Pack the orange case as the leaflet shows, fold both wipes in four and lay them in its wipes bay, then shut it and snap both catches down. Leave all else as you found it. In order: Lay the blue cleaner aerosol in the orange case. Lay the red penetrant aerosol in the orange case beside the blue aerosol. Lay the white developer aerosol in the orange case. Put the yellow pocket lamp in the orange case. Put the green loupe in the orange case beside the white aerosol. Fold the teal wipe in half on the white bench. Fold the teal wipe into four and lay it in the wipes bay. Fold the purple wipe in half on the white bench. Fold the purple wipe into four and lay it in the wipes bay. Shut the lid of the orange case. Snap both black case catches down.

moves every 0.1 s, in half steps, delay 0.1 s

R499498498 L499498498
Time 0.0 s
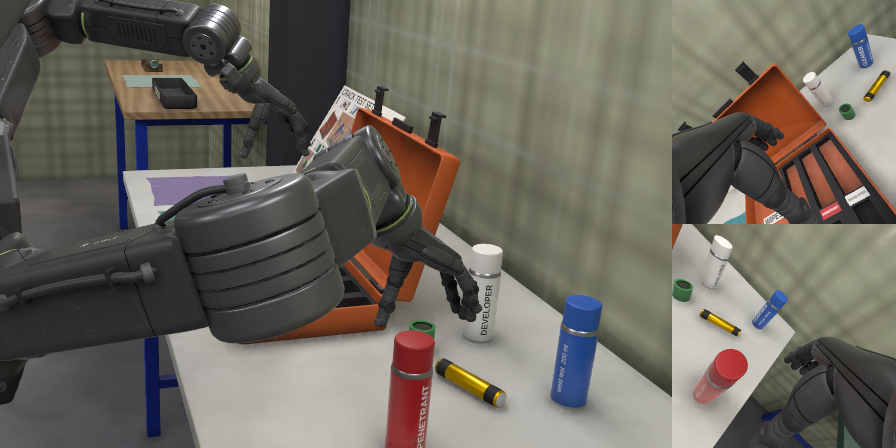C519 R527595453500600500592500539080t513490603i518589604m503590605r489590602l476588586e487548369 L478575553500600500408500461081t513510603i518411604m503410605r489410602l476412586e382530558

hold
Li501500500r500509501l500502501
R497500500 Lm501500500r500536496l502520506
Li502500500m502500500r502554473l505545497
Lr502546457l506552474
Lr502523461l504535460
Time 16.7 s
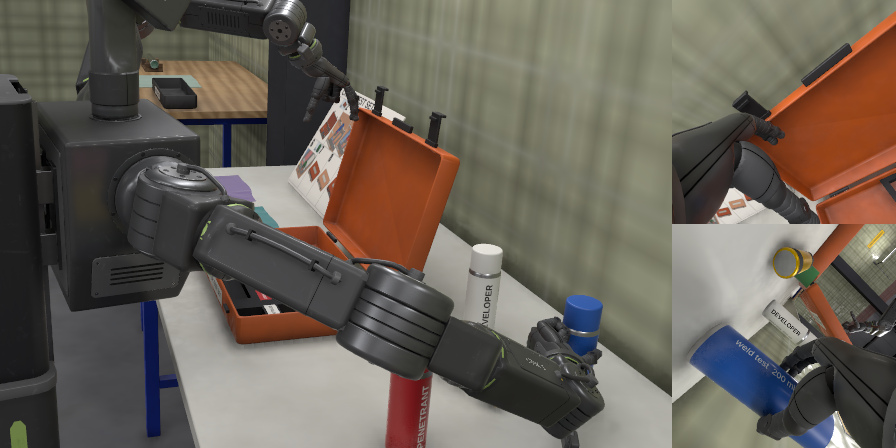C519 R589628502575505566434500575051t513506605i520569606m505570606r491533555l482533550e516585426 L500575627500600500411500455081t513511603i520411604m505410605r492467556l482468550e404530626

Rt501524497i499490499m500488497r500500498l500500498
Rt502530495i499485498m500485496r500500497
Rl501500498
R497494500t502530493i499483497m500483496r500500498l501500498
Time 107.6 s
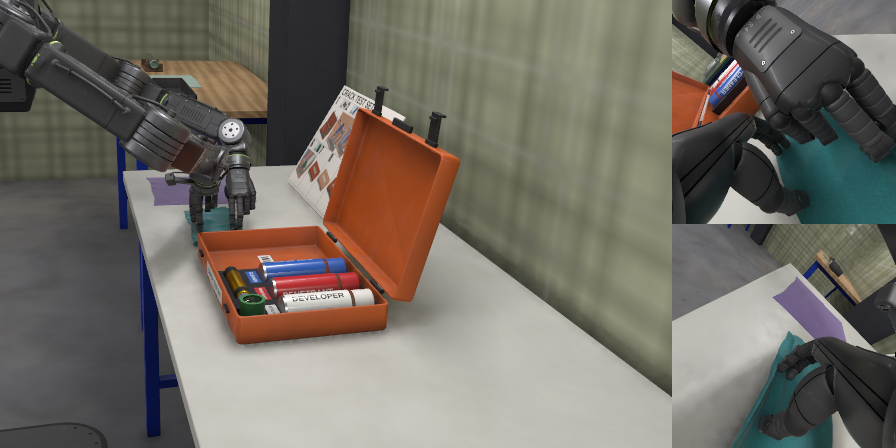C519 R428648675500600502475498597051t512507604i520571605m505570605r492533555l482533550e425579584 L448648680500600498476502597051t512492604i520429605m505429605r492466556l482467550e379582726

Rt501505500i500495500m500495500 Lt500494500i500505500m500505500
hold
Ri500495500m500495500
Rt500505500i500495500m500495500 Li500505500m500505500
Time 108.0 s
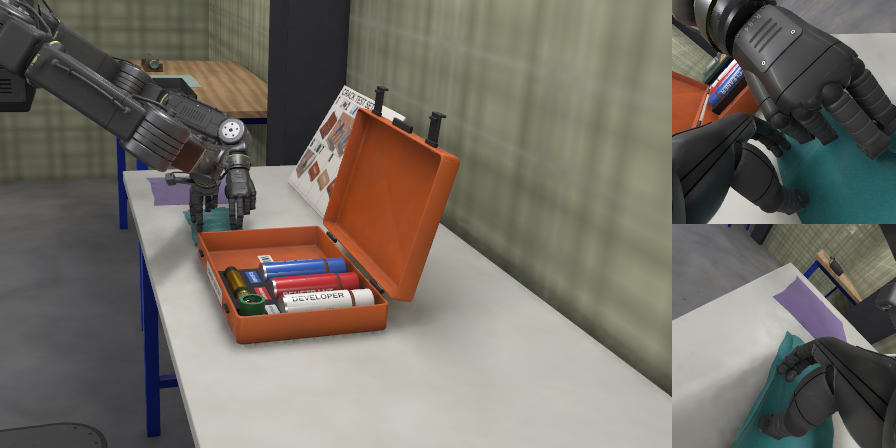C519 R429648675500600502475498597047t512507604i520567605m505566605r492533555l482533550e425579584 L448648680500600499476501597045t512491604i520433605m505433605r492466556l482467550e379582726

Rt500506500i500495500m500495500 Lt500495500i500505500m500505500
Rt500501500i500495500m500495500 Li500505500
Ri500495500m500495500 Lt500495500i500506500m500504500
Ri500495500m500495500 Lt500495500i500506500m500504500
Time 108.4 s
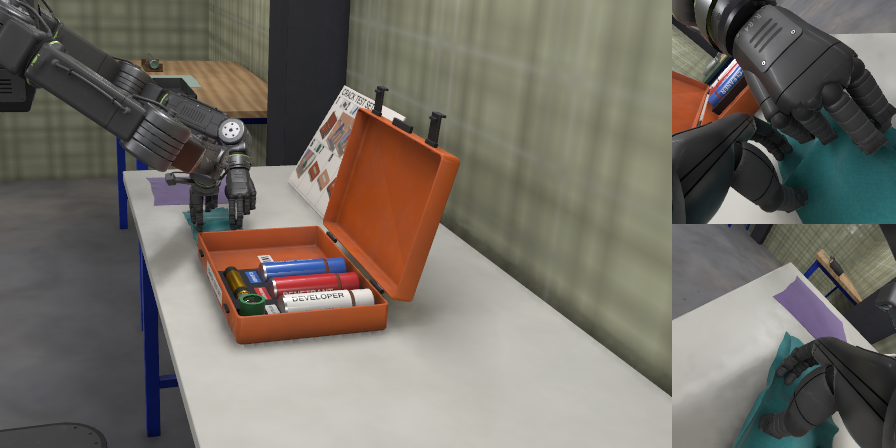C519 R429648675500600502475498597040t512508604i520561605m505561605r492533555l482533550e425579584 L448648680500600499476501597038t512489604i520438606m505438605r492466556l482467550e379582726

Ri500495500m500495500 Li500506499m500504500
Ri500495500m501495500 Lt500495500i500506499m500504500
Ri500495500m501495500 Lt500495500i500506500m500504500
Ri500495500m500495500 Lm500504500
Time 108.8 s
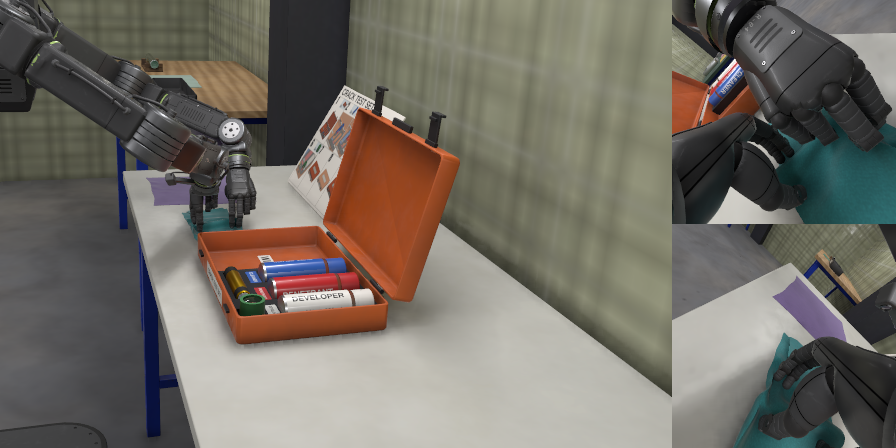C519 R429648675500600502475498597036t512507604i520556605m505556605r492533555l482533550e425579584 L448648680500600499476501597030t512487604i520445605m505443605r492466556l482467550e379582726

Ri500495500m500495500 Lt500495500i500504500m500504500
Ri500495500m500495500 Lt500495500i500505500m500504500
Ri500495500m500495500 Lt500495500i500506500m500504500
Ri500495500m500495500 Lt500495500m500504500
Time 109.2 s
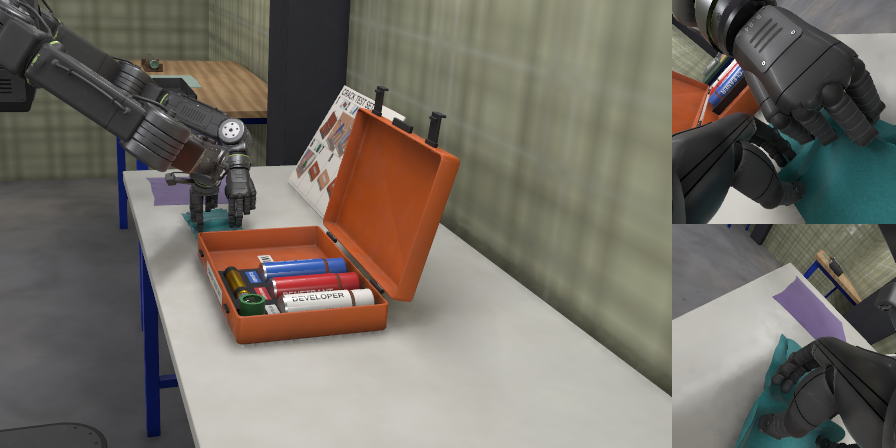C519 R429648675500600502475498597030t512507604i520550605m505550605r492533555l482533550e425579584 L448648680500600498476502597022t513483604i520449606m505447605r492466556l482467550e379582726

Ri500495500m500495500 Lt500495500i500506499m500504500
Ri500495500m500495500 Lt500495500i499506499m500504500
Ri500495500m500495500 Lt500495500i499506499m500504500
Ri500495499m500495500 Lt500495500i499505500m500504500
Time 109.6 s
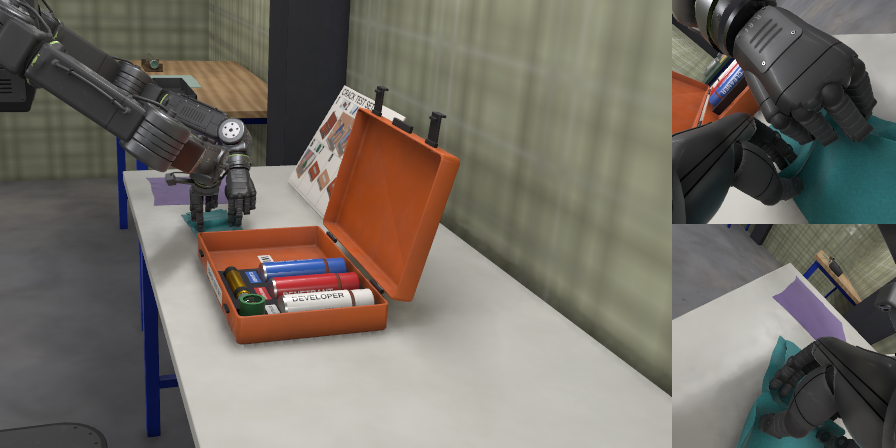C519 R429648675500600502475498597023t512508604i520544606m505543605r492533555l482533550e425579584 L448648680500600498476502597011t513478604i520456605m505453605r492466556l482467550e379582726

Ri500495499m500495500 Lt500495500i500505499m500505500
Rt501510500i499498499m500498499 Lt500495500i500505499m500505500
Rt502520498i498495498m499495497r500501498l500500498 Lt500494500i500505498m500505500
Rt503529494i496490495m499491494r500500497 Lm500505500
